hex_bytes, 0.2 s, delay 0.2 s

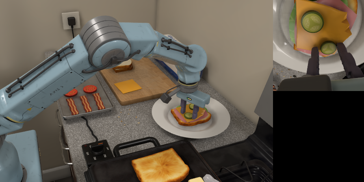R 170 587 828, 1 100 1, 74 0 -67, 35. Base. Camera 626, 1 52 85, 100 -1 0

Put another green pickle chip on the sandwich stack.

8007EE766800800800837800800800
